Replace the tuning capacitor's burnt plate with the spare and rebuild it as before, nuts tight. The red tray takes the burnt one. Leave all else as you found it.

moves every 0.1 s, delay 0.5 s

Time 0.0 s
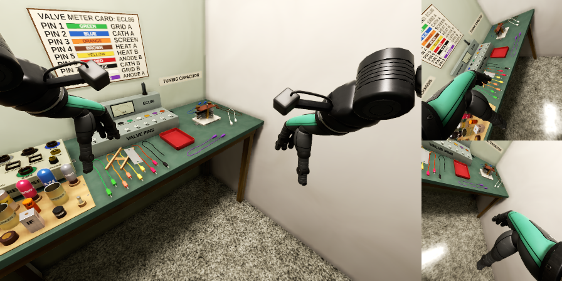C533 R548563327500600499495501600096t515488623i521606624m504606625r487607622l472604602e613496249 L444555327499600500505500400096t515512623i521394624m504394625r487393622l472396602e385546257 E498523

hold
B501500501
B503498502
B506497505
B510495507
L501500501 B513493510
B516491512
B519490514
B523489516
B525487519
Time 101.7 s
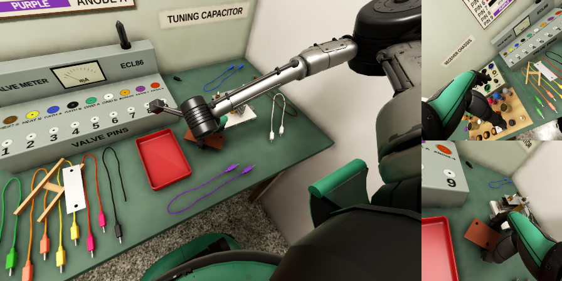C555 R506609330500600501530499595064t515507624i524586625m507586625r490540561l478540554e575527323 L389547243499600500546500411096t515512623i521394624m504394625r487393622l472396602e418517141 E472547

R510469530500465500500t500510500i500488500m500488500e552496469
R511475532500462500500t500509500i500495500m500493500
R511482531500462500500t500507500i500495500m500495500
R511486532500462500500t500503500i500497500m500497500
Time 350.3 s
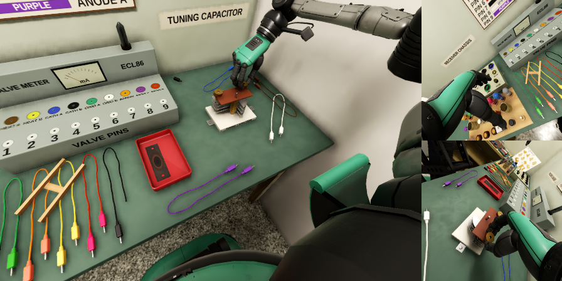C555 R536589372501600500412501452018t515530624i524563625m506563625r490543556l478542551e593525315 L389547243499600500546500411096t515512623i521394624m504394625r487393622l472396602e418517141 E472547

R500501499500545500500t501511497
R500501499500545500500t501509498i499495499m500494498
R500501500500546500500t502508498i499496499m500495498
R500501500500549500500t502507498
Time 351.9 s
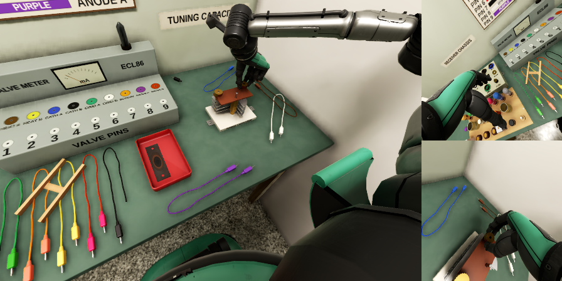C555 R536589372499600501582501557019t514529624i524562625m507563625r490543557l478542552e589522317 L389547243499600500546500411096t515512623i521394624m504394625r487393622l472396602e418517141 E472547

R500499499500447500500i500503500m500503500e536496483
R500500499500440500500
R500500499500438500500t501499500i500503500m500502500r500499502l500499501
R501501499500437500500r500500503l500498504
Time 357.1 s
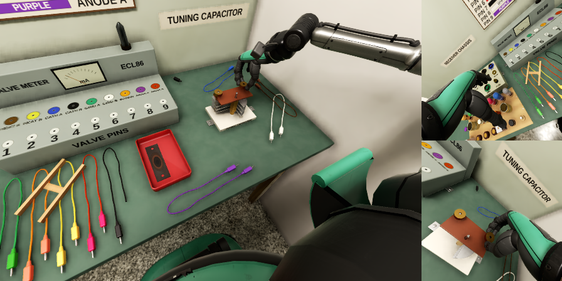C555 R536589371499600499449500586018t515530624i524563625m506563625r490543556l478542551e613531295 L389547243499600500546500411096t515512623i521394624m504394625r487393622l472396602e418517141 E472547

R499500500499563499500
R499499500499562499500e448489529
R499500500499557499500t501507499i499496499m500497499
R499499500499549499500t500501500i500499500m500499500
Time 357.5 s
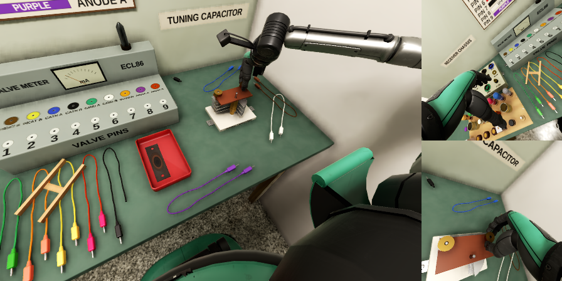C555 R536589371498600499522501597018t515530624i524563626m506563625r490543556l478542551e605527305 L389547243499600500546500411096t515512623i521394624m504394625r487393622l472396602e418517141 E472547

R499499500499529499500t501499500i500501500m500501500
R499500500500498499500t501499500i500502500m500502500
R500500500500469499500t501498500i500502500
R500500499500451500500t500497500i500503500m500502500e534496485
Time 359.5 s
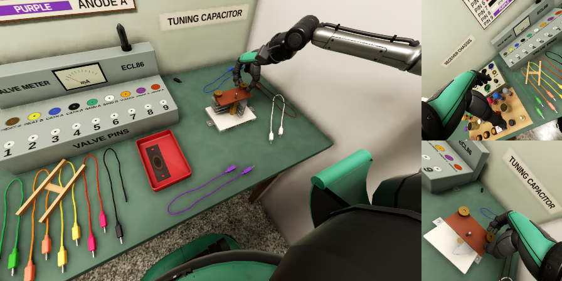C555 R536590371500600500429500570028t515525624i524569626m506568625r490540564l478540558e613531296 L389548243499600500546500411096t515512623i521394624m504394625r487393622l472396602e418517141 E472547

R499498501500437500500
R499500500500437499500e443499536
R499500500500437499500
R499499500500438499500e443496522
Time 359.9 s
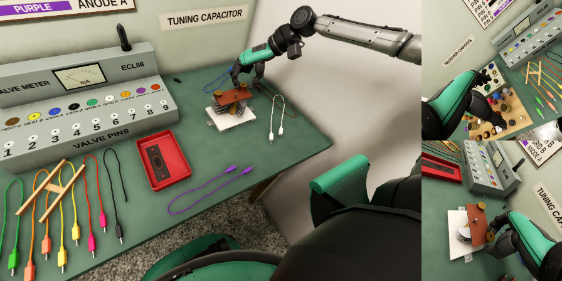C555 R536590372500600500401500512028t515525624i524569626m506568625r490540566l478540559e607530303 L389548243499600500546500411096t515512623i521394624m504394625r487393622l472396602e418517141 E472547

R499499500500441499500t500504500i500494499m501496500
R500499500500450498500m501495500
R501501499500463498500t500504500m500495500
R501500500500480498500t500501500i500499500m500500499
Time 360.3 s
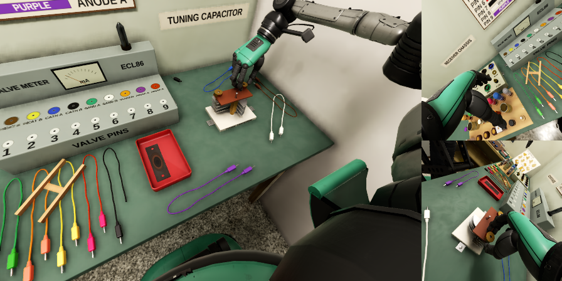C555 R536589372499600500426500433029t515525624i524569626m506568625r490540566l479539560e588528318 L389547243499600500546500411096t515512623i521394624m504394625r487393622l472396602e418517141 E472547

Rt501505499i499497499m500499499r500500499l500500499
Rt501510497i499496498m500497498r500500497l500500497
Rt501510497i499495498m500495498l501500497
Rt501510498i499494499m500495499r500500497
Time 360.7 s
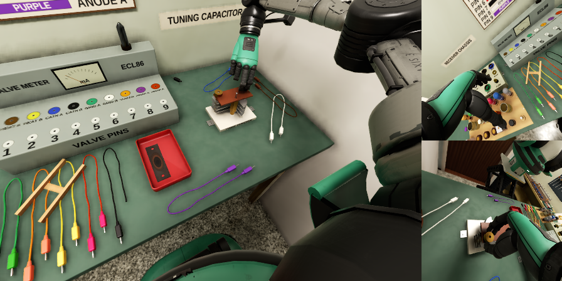C555 R536589372499600500496500400023t515527624i524565625m507565625r490540566l479539560e569527325 L389548243499600500546500411096t515512623i521394624m504394625r487393622l472396602e418517141 E472547

R501499500501512500500t501510498r500500497l501501497
R501499500501527500500e514499497
R501500500500543501500r500500497l500500498
R501500500500553501500t501511497i499494498m499494498r500500497l500500498
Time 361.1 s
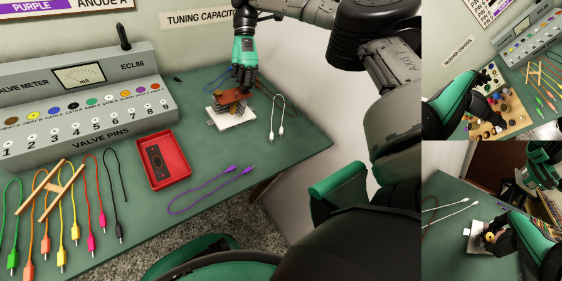C555 R536589372500600500513500401019t515529624i524564625m506564625r490540565l479539559e567527325 L389547243499600500546500411096t515512623i521394624m504394625r487393622l472396602e418517141 E472547

R501500500500560501500l500500498e551498481
R501500500500563501500r500501498l500501498
R501500500500564501500t502511497
R501500500500564501500
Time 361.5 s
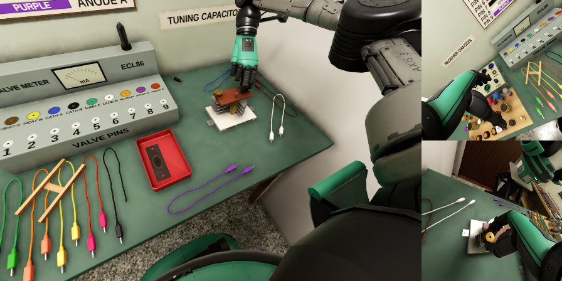C555 R536589372500600500497500400018t515530624i524563625m507564625r490540561l479540555e569527325 L389548243499600500546500411096t515512623i521394624m504394625r487393622l472396602e418517141 E472547

R501500499500562501500r499501499l500501499e550501462
R500500499501560501500
R500500499501555501500
R500500499501550501500r500501499
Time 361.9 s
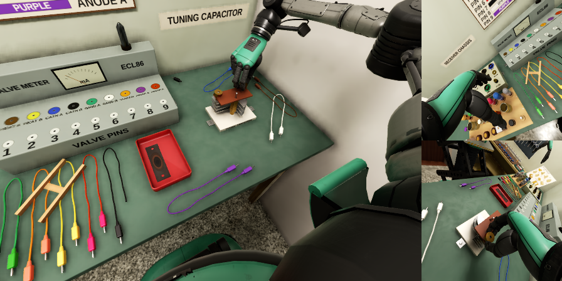C555 R536589372501600500427501431018t514530624i524563625m506564625r490540558l479540553e587527318 L389548243499600500546500411096t515512623i521394624m504394625r487393622l472396602e418517141 E472547

R500500499501547501500
R499500499500545501500
R499500499500545501500
R499500499500546500500
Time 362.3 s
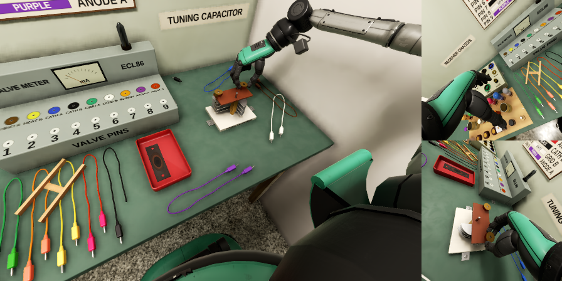C555 R536589371501600499401501510018t514530624i524564625m506564625r490541557l478541551e606528304 L389547243499600500546500411096t515512623i521394624m504394625r487393622l472396602e418517141 E472547

R499500500500549499500
R499500500500552499500
R499500500500557499500
R499500500500561499500
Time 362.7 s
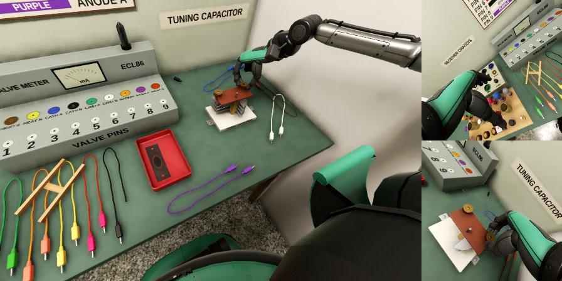C555 R536589371500600499428500570018t514530624i524563625m506564625r490542556l478541551e613531296 L389547243499600500546500411096t515512623i521394624m504394625r487393622l472396602e418517141 E472547

R499500500500563499500e456485539
R499500500500563499500
R500500500500563499500e448488533
R500500500499562499500t502510497m500495498r500501500
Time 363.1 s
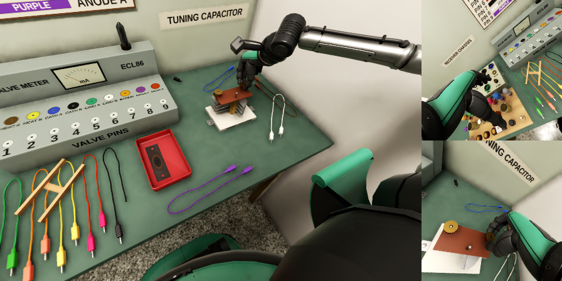C555 R536589371499600499487501599018t514530624i524563625m506564625r490542556l478541551e611530299 L389547243499600500546500411096t515512623i521394624m504394625r487393622l472396602e418517141 E472547

R500499500499555499500t501504499i500498499m500498499
R499500500499546499500t499500500i500501500m500501500r500499500e467503514
R500500500499520499500t500499500m500501500r500499500
R500499500499488500500t500498500i500502500m500502500
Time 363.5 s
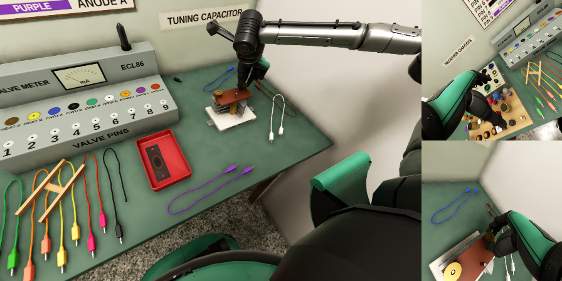C555 R536590372498600500566501575018t514530624i524563625m506563625r490542556l478541551e595525313 L389548243499600500546500411096t515512623i521394624m504394625r487393622l472396602e418517141 E472547

R500499499500462500500t501498500i500502500m500502500
R500500499500447500500t501497500i500503500m500503500e536495483
R501500499500440500500
R500500499500438500500r500500502l500499501
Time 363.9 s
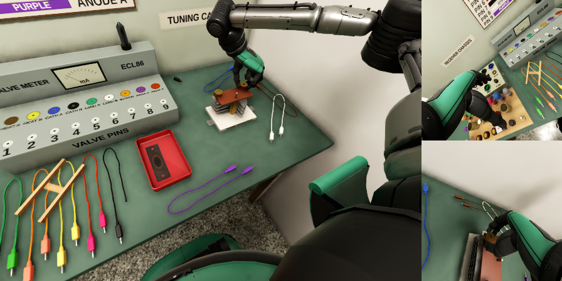C555 R536589372500600501600500508020t514529624i524564625m506564625r490542556l478541551e579524321 L389547243499600500546500411096t515512623i521394624m504394625r487393622l472396602e418517141 E472547

R500500499501437500500i500501500r500499504l500499503
R501500499501437500500l500499503
R501500499501439500500r500499506l501499505
R501500499500442500500i500501500
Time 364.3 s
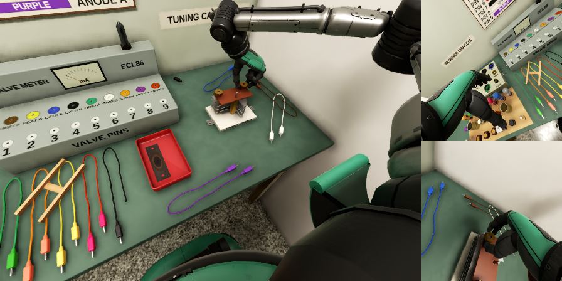C555 R536589372500600500589500545025t514527624i524566625m506567625r490541556l478541551e586523318 L389547243499600500546500411096t515512623i521394624m504394625r487393622l472396602e418517141 E472547

R501499500500446501500r500500504l500500503
R502499501500451501500r500500502l500500502
R501499502501454501500r500500502l500500502
R501499502500455501500
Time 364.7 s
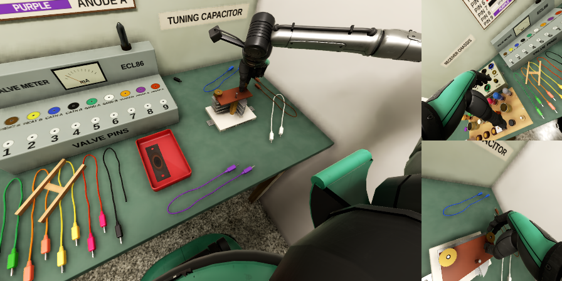C555 R535590371500600500524500597028t514525624i524568625m506568625r490541560l478540554e605527306 L389548243499600500546500411096t515512623i521394624m504394625r487393622l472396602e418517141 E472547

R501500501500455501500
R501500501500455501500e489493517
R500500501500451500500t501500500
R500498502500446500500
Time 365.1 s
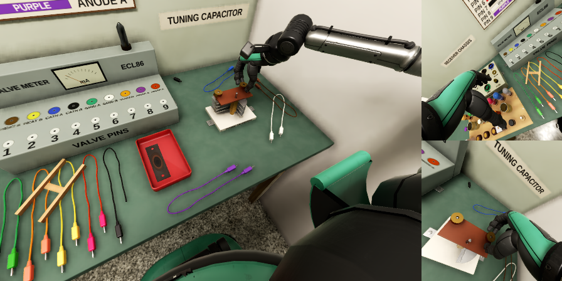C555 R536590371501600499450501587028t514525624i524569625m506568625r490540565l478540558e613531296 L389547243499600500546500411096t515512623i521394624m504394625r487393622l472396602e418517141 E472547

R500500500500442500500
R499499501500439500500e454494537
R499500500500437500500
R499499500500436500500
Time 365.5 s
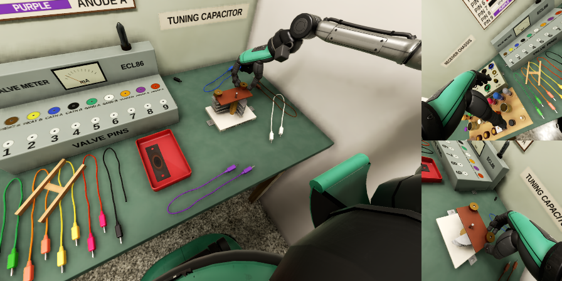C555 R536590371500600499409500541028t514525624i524569625m506568625r490540566l478540559e611530299 L389547243499600500546500411096t515512623i521394624m504394625r487393622l472396602e418517141 E472547

R499500500500437499500e441501528
R499500500500438499500m501500500
R500499500500444498500t500504500i500496500m501495500
R500500499500453498500e469497508
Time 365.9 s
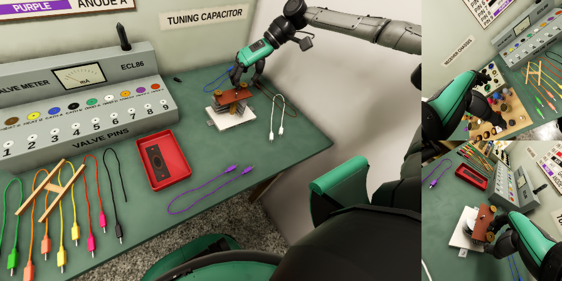C555 R536590372500600500406500465028t515525624i524569625m506568625r490540566l478540559e597528312 L389548243499600500546500411096t515512623i521394624m504394625r487393622l472396602e418517141 E472547

R501500500500468498500t500504500i500496500
R501500500500484499500t500499500i500501500m499500500
Rt500504499i499499500m499498499r500500499
Rt500508498i499497499m500496498r500500497l500500497
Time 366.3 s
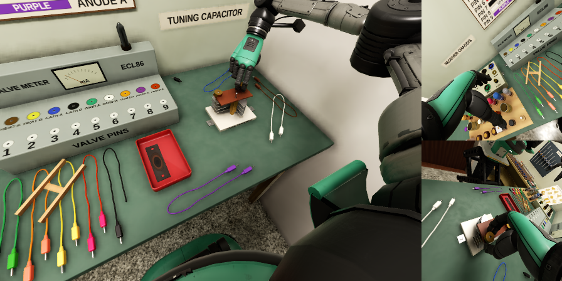C555 R536589372499600500466500406028t515525624i524569625m506568625r490540566l478540559e575527323 L389548243499600500546500411096t515512623i521394624m504394625r487393622l472396602e418517141 E472547

Rt500505499i500498500m500498499l501500497
Rm500497499r500500497
Rt501505499i500498500r500500497l501501498
Rt501507498i499497499m500496499l500500498
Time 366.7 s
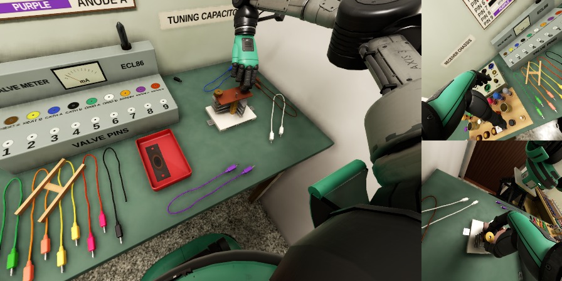C555 R536589372499600500513500401022t515528624i524565625m506564625r490540566l478540559e567526325 L389547243499600500546500411096t515512623i521394624m504394625r487393622l472396602e418517141 E472547

R501500500t501508498r500500497l500500498
Rt501509498i499496499m500495499r500500497l500500498
Rl500501498
Rr500501498l500501498
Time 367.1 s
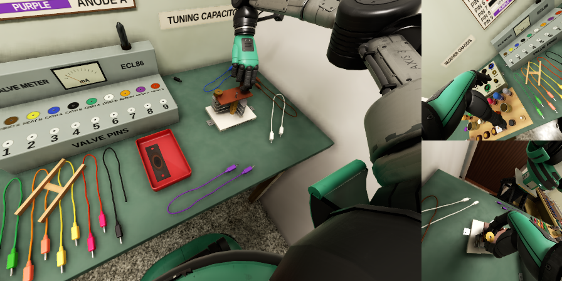C555 R536589372500600500514500401020t515529624i524565625m506564625r490540563l479540556e567526325 L389547243499600500546500411096t515512623i521394624m504394625r487393622l472396602e418517141 E472547

Rl500501498
R501500500500504500500
R501500500500516500500i500497499r499501499l500501499
R501500499500531500500
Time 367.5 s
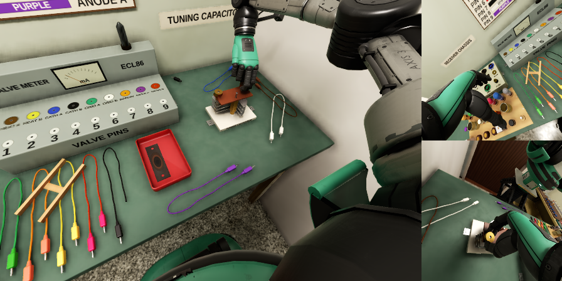C555 R536589372500600500513500401019t515530624i523564625m506563625r490540559l479540554e567526325 L389547243499600500546500411096t515512623i521394624m504394625r487393622l472396602e418517141 E472547

R501500499500546500500t502510498i500496499m500494498e530501492
R501500500500556500500t502512497r500501499
R502500500500562501500i499496499e554499479
R502500499500564501500r500501499
R502500499500564501500i499495499m500493497r500501499e559498466
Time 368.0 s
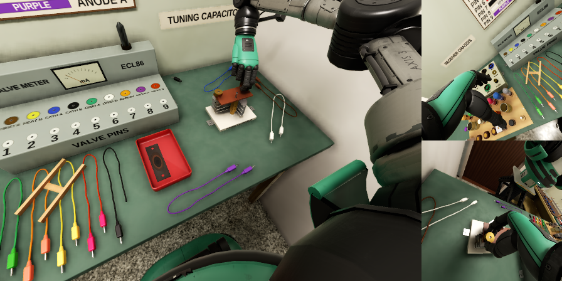C555 R536589372500600500505500400019t515530624i523564625m506563625r490541557l478541551e568527325 L389547243499600500546500411096t515512623i521394624m504394625r487393622l472396602e418517141 E472547

R501500499500563501500
R501501499500561501500
R501501498501559501500
R500500498501554501500
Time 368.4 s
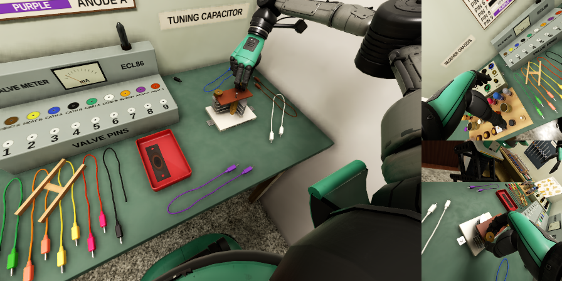C555 R536589372501600500439500421018t515530624i524564625m506563625r490542556l478542551e583527320 L389547243499600500546500411096t515512623i521394624m504394625r487393622l472396602e418517141 E472547

R500500499501549501500
R500500499500546501500
R500500499500545501500
R499500499500545500500
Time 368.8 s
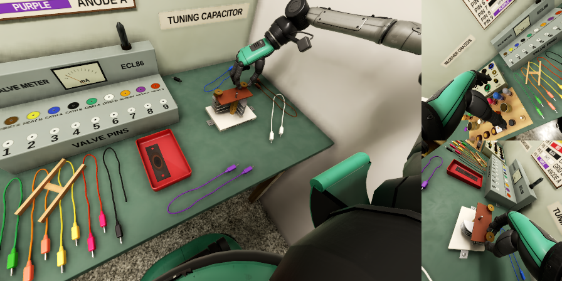C555 R536589372501600499400501496018t515531624i524564625m506564625r490543556l478542551e604528307 L389547243499600500546500411096t515512623i521394624m504394625r487393622l472396602e418517141 E472547

R499501499500547500500
R499501499500550500500
R499500499500554500500e482488524
R499500500500558499500
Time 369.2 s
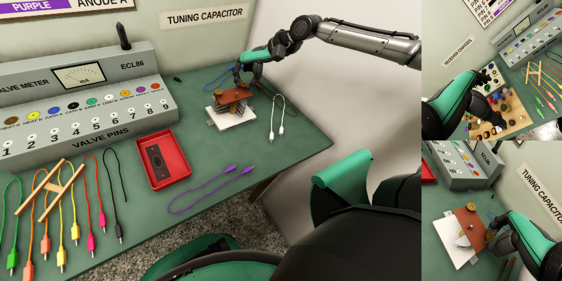C555 R536589371500600499421501561018t515531624i524564625m506564625r490543556l478542551e613531296 L389547243499600500546500411096t515512623i521394624m504394625r487393622l472396602e418517141 E472547

R499500500500562499500
R499501500500564499500t503511497i499494498e451484541
R500500500500564499500
R500500501500563499500
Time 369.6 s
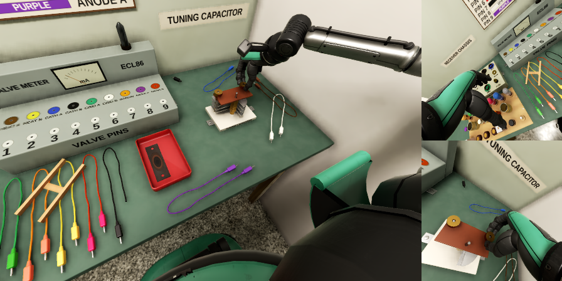C555 R536589371499600499475501597018t515531624i524564625m506564625r490543556l478542551e612531297 L389547243499600500546500411096t515512623i521394624m504394625r487393622l472396602e418517141 E472547

R500500500499560499500t501509498i499496499m500495499e452497525
R500500500499552499500t500504499i500499500m500499500
R500499500499540499500t499500500i500501500m500501500
R500500500499510499500t500499500i500502500m500502500
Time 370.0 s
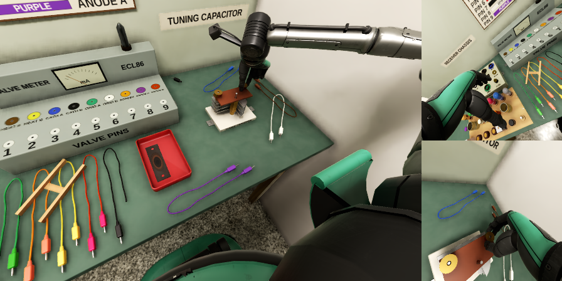C555 R536590371498600500554501584018t515530624i524564625m506563625r490543556l478542551e598525311 L389548243499600500546500411096t515512623i521394624m504394625r487393622l472396602e418517141 E472547

R500500500500480500500t501499500i500503500m500502500
R501500499500456500500t501498500i500503500m500503500
R501500499500445500500t500498500e539496481
R500499499500439500500
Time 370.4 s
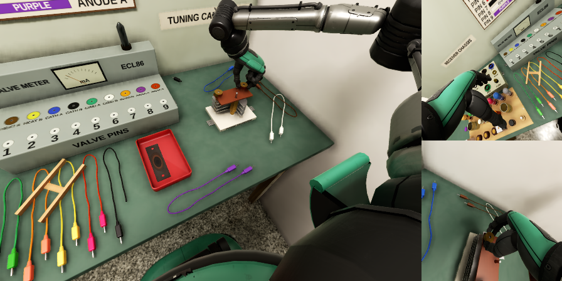C555 R536590372499600501598501518019t516529624i524564625m507563625r490543556l478542551e581523321 L389547243499600500546500411096t515512623i521394624m504394625r487393622l472396602e418517141 E472547

R500499499500438500500
R500500499501437500500t500499500m500501500r500499504l501498502
R500500499501437500500l500499503
R501499499501440501500t499499500i500501500m500501500r500497504l501498506
